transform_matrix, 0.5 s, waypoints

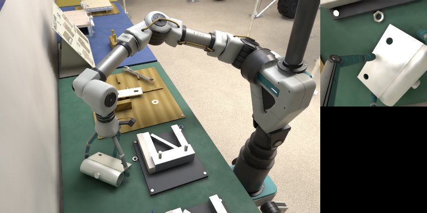R 678 -35 19, 1 1 -100, 63 78 2, 121, tips 0 -2 198, 86 50 198, -86 50 198. Base. Camera 658 509 730, -21 -72 -66, -96 28 0
matrix: -0.776 0.631 0.009 0.678 0.631 0.776 0.013 -0.035 0.001 0.016 -1.000 0.019; gripper: 0.121; thumb: 0.000 -0.002 0.198; index: 0.086 0.050 0.198; middle: -0.086 0.050 0.198
base: 0.000 0.000 0.000

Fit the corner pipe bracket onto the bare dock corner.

matrix: -0.775 0.631 0.010 0.679 0.631 0.775 0.014 -0.035 0.001 0.017 -1.000 0.019; gripper: 0.079; index: 0.057 0.033 0.206; middle: -0.057 0.033 0.206
